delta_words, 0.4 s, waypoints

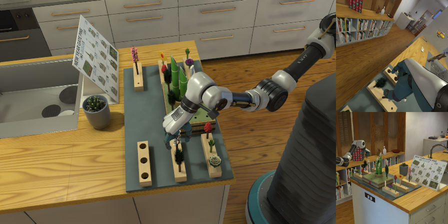R -12 834 616, 3 100 -6, -90 0 -43, 34, tips 15 13 124, 15 81 125, 6 44 74, -10 40 66, -21 39 60. Base. Camera 1054, -4 74 67, 100 6 0

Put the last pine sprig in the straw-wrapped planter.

R left 1 down 16 near 9 tipaway 4 ccw 11 tipleft 2 open 1t500500500i500500500m500500500r500500500l500501500 B500500500
